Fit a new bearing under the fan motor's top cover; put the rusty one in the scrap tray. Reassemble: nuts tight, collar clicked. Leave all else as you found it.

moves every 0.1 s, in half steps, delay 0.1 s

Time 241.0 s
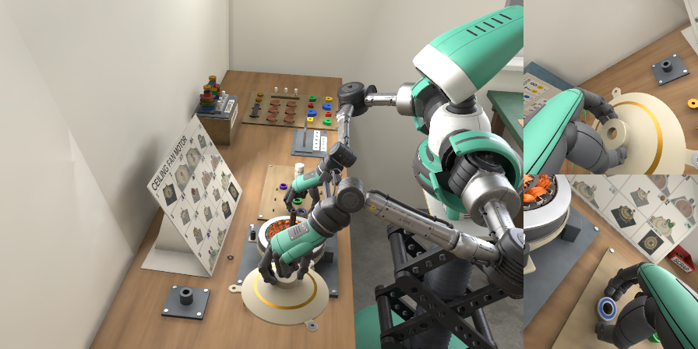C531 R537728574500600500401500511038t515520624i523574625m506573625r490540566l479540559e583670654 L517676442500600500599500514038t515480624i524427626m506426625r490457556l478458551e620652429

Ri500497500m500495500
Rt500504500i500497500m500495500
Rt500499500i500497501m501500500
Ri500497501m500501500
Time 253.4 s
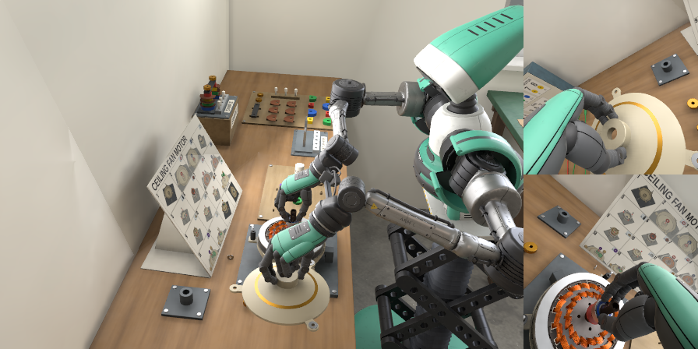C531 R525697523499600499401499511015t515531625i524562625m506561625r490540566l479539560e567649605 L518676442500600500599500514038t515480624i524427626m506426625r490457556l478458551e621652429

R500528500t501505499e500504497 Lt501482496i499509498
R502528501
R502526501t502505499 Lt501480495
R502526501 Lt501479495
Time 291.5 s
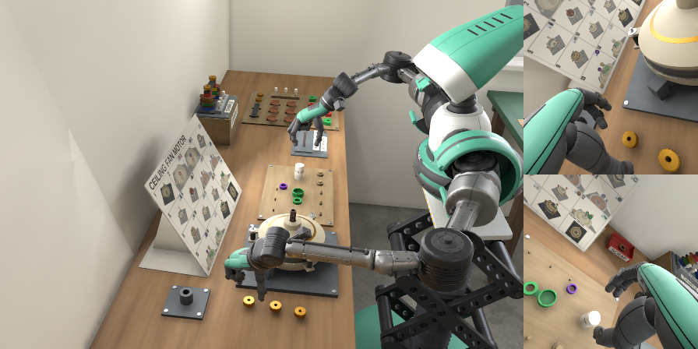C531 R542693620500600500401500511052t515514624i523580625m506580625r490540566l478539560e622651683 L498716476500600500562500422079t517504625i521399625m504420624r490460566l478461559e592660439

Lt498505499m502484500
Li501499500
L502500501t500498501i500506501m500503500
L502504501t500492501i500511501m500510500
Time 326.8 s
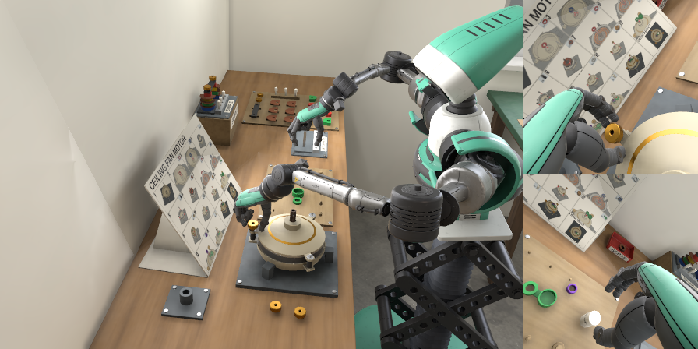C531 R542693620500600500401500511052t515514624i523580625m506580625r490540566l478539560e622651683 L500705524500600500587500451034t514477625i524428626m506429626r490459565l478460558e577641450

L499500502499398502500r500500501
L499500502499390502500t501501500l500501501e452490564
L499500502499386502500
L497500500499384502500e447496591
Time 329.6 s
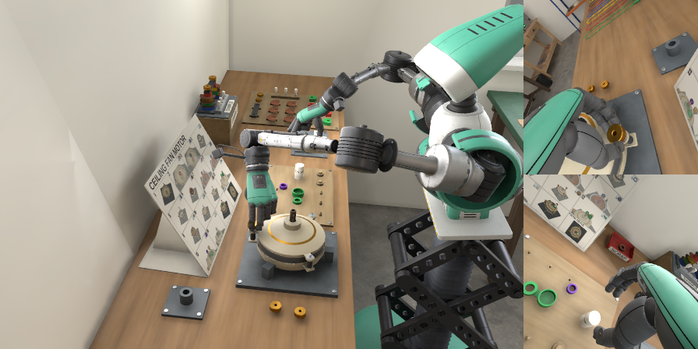C531 R542693621500600500401500511052t515514624i523580625m506580625r490540566l478539560e622650683 L500705524500600500492500600017t515471624i524437626m506440625r490460564l479461557e557632495

L503498497498610499500r500500497l500500498e526480413
L501498498500608497500r500500497l501499498
L501500498501608498500e536514395
L503498497501608498500t503470488i498519493r500499497l500499498
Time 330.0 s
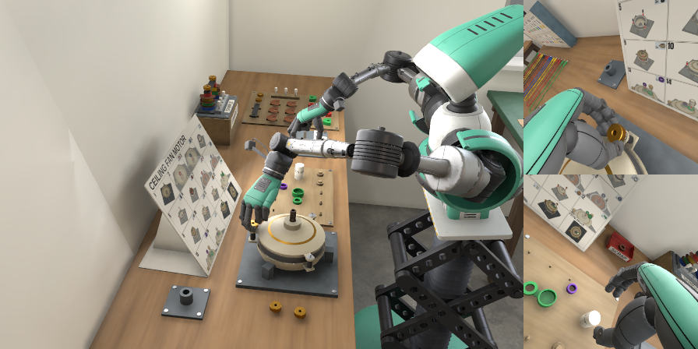C531 R542694620500600500401500511052t515514624i523580625m506580625r490540566l478539560e622651683 L500705524500600500568500574017t516470624i523436626m506440625r490460560l479460554e563626478

L503500497500608500500
L503500500500608500500e545538415
L503500500501600498500t502471488r499499499l500499499
L503500500501592496500
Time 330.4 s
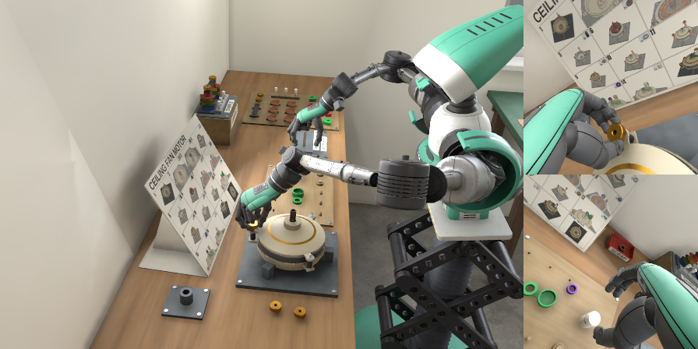C531 R542693620500600500401500511052t515514624i523580625m506580625r490540566l478539560e622650683 L500705524500600499600500502017t516470624i525436626m506440625r490459557l479459552e573632458

L506502500500586497500
L504500501501580498500i496520493m500514494r500499499l500500499
L504500501503576497500
L504500501503578497500e491556498
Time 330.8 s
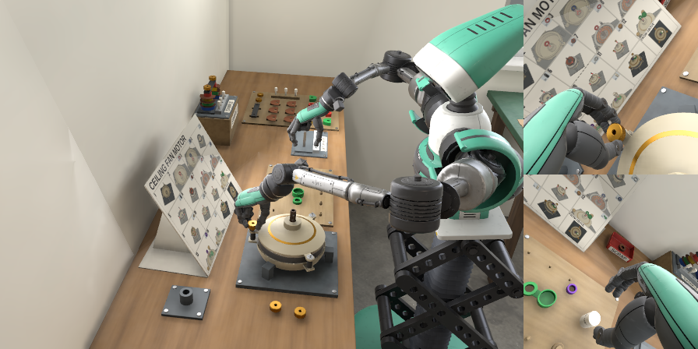C531 R542694621500600500401500511052t515514624i523580625m506580625r490540566l478539560e622650683 L500705524499600499580500441017t514469624i525436626m506439625r490458557l478458551e577638451

L504500501501582496500e477574512
L504500501501588496500
L504500501501598496500
L504500501501606496500
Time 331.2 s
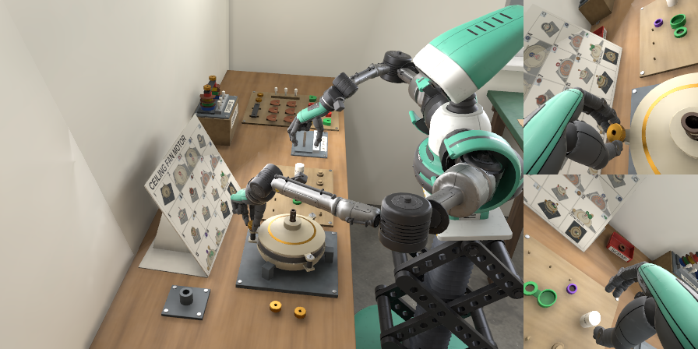C531 R542694620500600500401500511052t515514624i523580625m506580625r490540566l478539560e622651683 L499705523499600499532500405017t514469624i524436626m506439625r490458556l478458551e573649453

L504500501501610496500t505471489m499515493
L504500501500612497500e438504618
L506500500498612496500
L504500498498600499500
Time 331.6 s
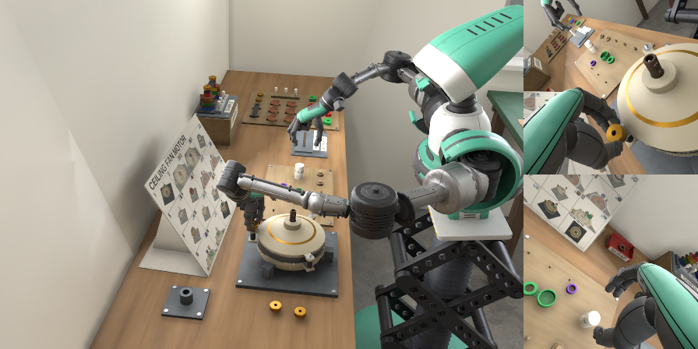C531 R542693620500600500401500511052t515514624i523580625m506580625r490540566l478539560e622650683 L499706524499600500454500411017t514470624i524437626m505439625r490458556l478458551e561653472

L504498498498558499500
L504498498498520499500t506470488m500513494
hold
hold
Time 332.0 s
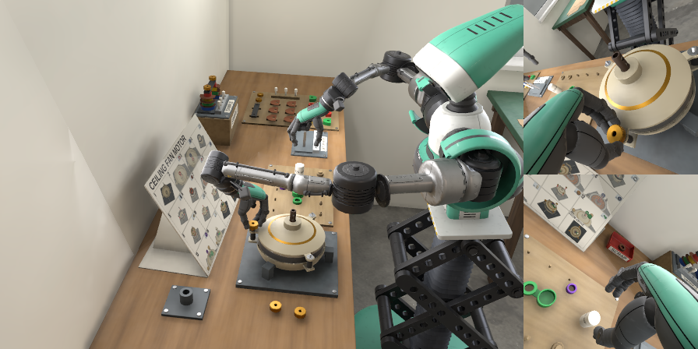C531 R542694621500600500401500511052t515514624i523580625m506580625r490540566l478539560e622650683 L500706524500600500419500442017t514471624i524437626m505440625r490458556l478458551e555653490

L501498498500500500500
hold
hold
hold
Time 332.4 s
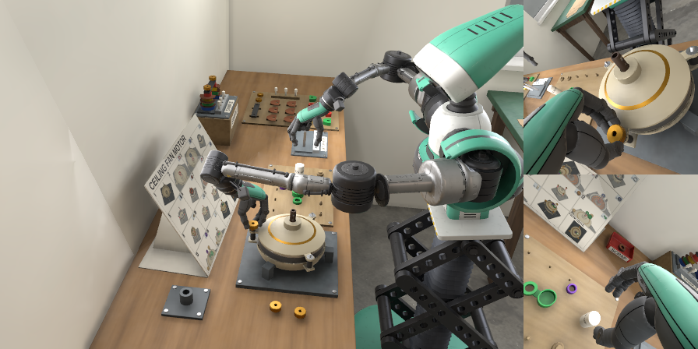C531 R542693621500600500401500511052t515514624i523580625m506580625r490540566l478539560e622650683 L500706524500600500418500443017t515471624i524437626m505440625r490458556l478458551e555653491

L503498497500488500500t505474491i498515495m500510496
L503498497500476500500t502490497i499506498m500504498
L504500495500462500500t500501500i500499500m500500499
L504500495500446500500t501501500m500499500
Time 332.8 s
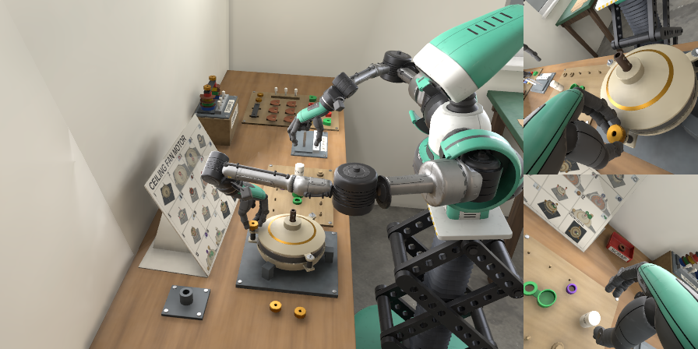C531 R542693621500600500401500511052t515514624i523580625m506580625r490540566l478539560e622650683 L500706524500600500423500436018t514471624i525437626m505440625r490458556l478458551e556654488

L504500495499418502500t501501500i500498500m500499500e538500393
L503500497500396503500t502501500i500497500m500499500
L504498498502386501500t502504500i499495500m500496500r500500501l500500501e562492382
L503500500504384501500t501506500i499493500m500493499r500500503l500501504
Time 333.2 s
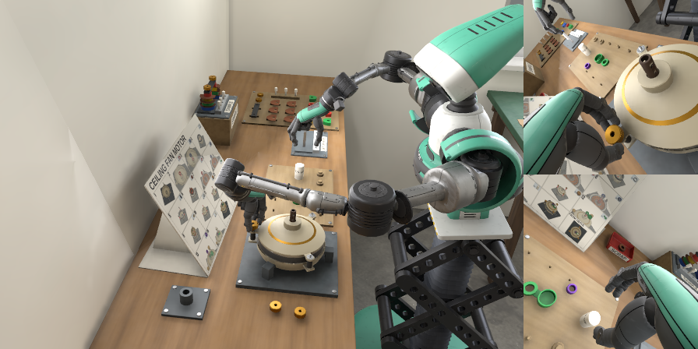C531 R542693620500600500401500511052t515514624i523580625m506580625r490540566l478539560e622650683 L500706524500600498468498405023t514474625i524435626m505435626r490458556l478458551e563654468

L503498500504392501500t500504500m501493499r500501503l500501503
L503496503503402503500t500501500m501495499r500502507l501502505e545474446
L502496504503408503500m501499500l501500503
L502496504503414503500m500501500r500500504l500499503
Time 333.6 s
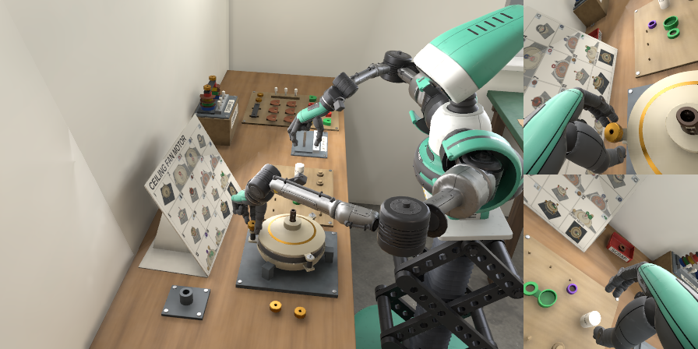C531 R542693620500600500401500511052t515514624i523580625m506580625r490540566l478539560e622650683 L500706523500600498545498410036t515479625i523428626m506427625r490459560l478460555e574650452

L503498503502418501500i500501500r500500502l500500502
L502498501502414501500r500500502
L500500503502408501500
L500500503500402500500l501500501
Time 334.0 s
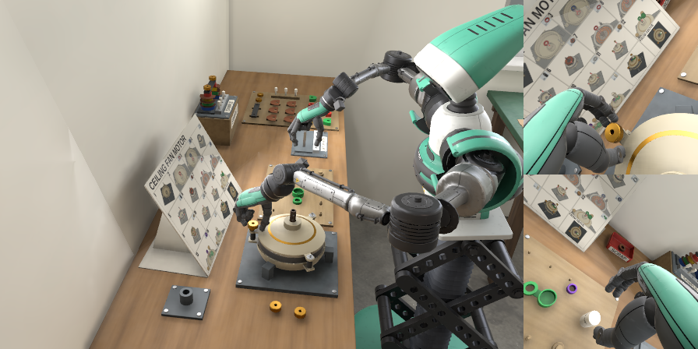C531 R542693620500600500401500511052t515514624i523580625m506580625r490540566l478539560e622650683 L500705524500600500589500454034t514477624i523429626m506428625r490460565l478460558e577646449

L499500502500394500500l501500501
L499500502499388502500t501501500e446490570
L499500502499386502500l500501501
L499498502499386502500e447498591
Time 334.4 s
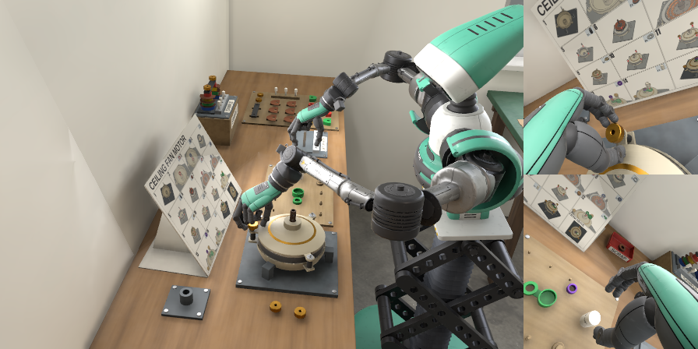C531 R542693620500600500401500511052t515514624i523580625m506580625r490540566l478539560e622650683 L500706524500600501596499529034t515478624i523429626m506428625r490459566l479460559e569645459

L499500502498384499500
L502500501498384499500e460510597
L504502501500386497500e469484602
L503502500500386497500e479462605
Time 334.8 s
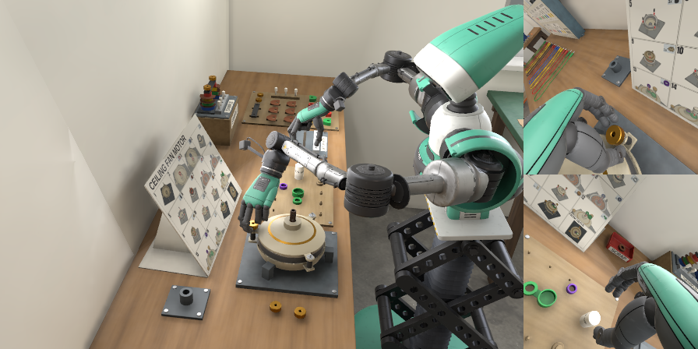C531 R542693620500600500401500511052t515514624i523580625m506580625r490540566l478539560e622650683 L500706524499600500542500591034t515478624i523429626m506428625r490460566l478461560e559646478

L500498500498386499500e488464608
L500496500500386500500e491498592
L500496500500388500500
L503502500500406500500e496526564
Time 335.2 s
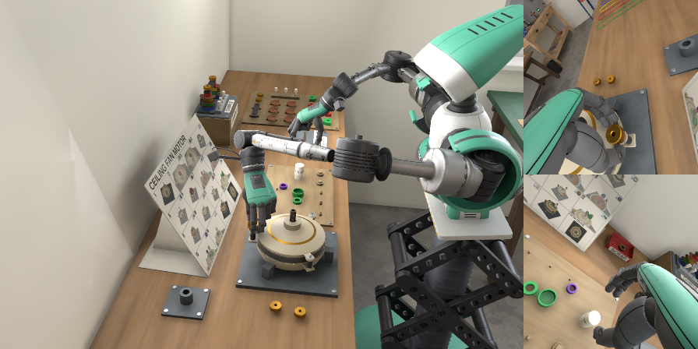C531 R542693621500600500401500511052t515514624i523580625m506580625r490540566l478539560e622650683 L500705524500600500459500591034t515478624i523429626m506428625r490460566l478461560e555640499

L501502498500448500500
hold
hold
hold
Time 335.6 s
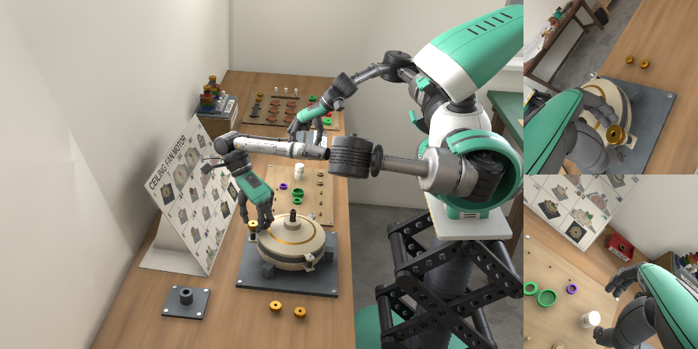C531 R542693620500600500401500511052t515514624i523580625m506580625r490540566l478539560e622650683 L500706524500600500424500565034t515478624i523429626m506428625r490460566l478461560e555644508

L500500500500500500500
Lt500498500i500503499m500501500
Lt500495500i500506499m500504500
L500498500500502500500i500505500
Lt500495500i500504500m500504500
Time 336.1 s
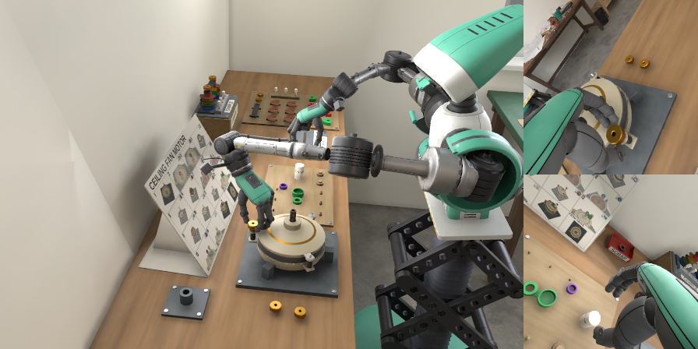C531 R542693620500600500401500511052t515514624i523580625m506580625r490540566l478539560e622650683 L500706524500600500424500565030t515476624i523432625m506430625r490460566l478461560e555644508

L500500500500504500500t500496500i500504500m500504500
L500500500500506500500t500501500i500505500m500504500
L501500498500510500500t500501500i500499500m500504500
L501500498500542500500i500499500m500504501
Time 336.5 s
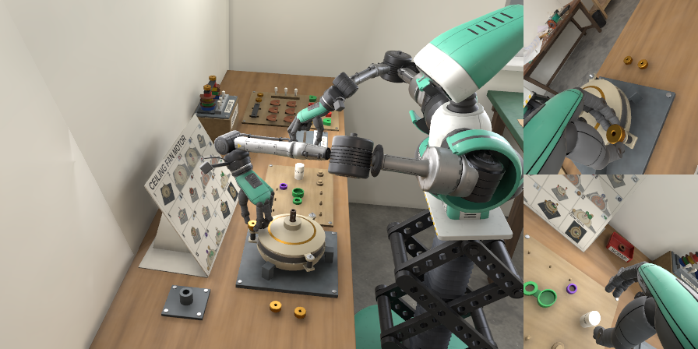C531 R542693620500600500401500511052t515514624i523580625m506580625r490540566l478539560e622650683 L500706524500600500426500567023t515473625i524436626m506435625r490460566l478461560e555644508

L502498501500582500500m500504501
L503498500500604500500t500495499i500503499m500501499e511438447
L501498498500608500500t501483495i499509497m500506496r500500498l501499498
L500498497500608500500t502473491i498515496m500511494r500500497l501500497
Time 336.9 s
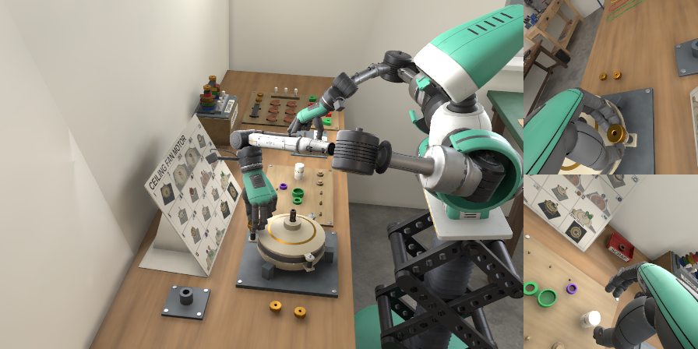C531 R542693620500600500401500511052t515514624i523580625m506580625r490540566l478539560e622650683 L500706524500600500468500595022t515474625i524434626m506438626r490460566l478461560e556635499

L500498497498608499500t503469488i498516495m499513494l501500497e525456427
L500498497500608497500i498516495r500500497l501500497e525476417
L501498498500608497500r500500497
L501498498501610498500i497516494l500500498e535508396
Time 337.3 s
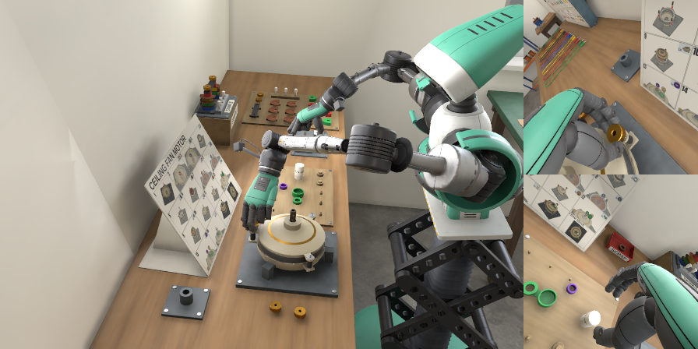C531 R542693621500600500401500511052t515514624i523580625m506580625r490540566l478539560e622650683 L500706524500600500548500588017t515471624i525436625m505440624r490460563l479461556e561627484

L501498498500610500500r500500497l500500498
L501498498500608500500
L501498498501608498500i496517494r500499497l500499498
L500498500501602498500e540544427
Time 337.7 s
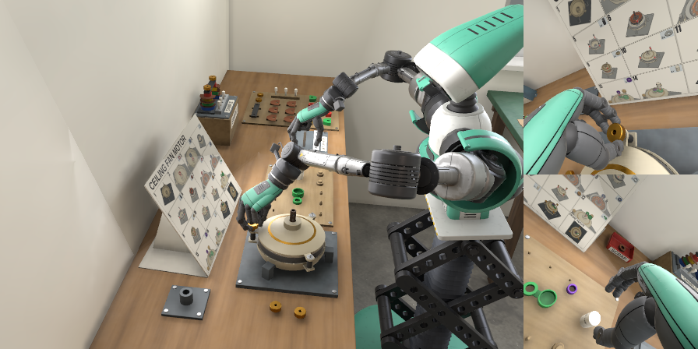C531 R542693620500600500401500511052t515514624i523580625m506580625r490540566l478539560e622650683 L500706524500600499597500525017t515470624i525436625m505440624r490460559l479461554e569629463

L503500500501594498500
L503500500501586498500r500499498l500499499
L502500501501580498500
L503500503501578498500t500473489i497520493l500499499
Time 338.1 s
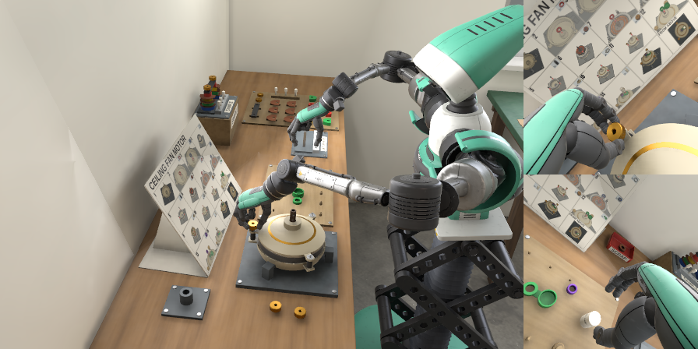C531 R542693620500600500401500511052t515514624i523580625m506580625r490540566l478539560e622650683 L500706523500600499590500456017t517469624i524434626m504440624r490459557l479459552e577637451

L502498504503568497500m501511495r499499499e494540498
L503498505503550497500
L503498500500490500500e504490498
L504498501t496472489r500499500
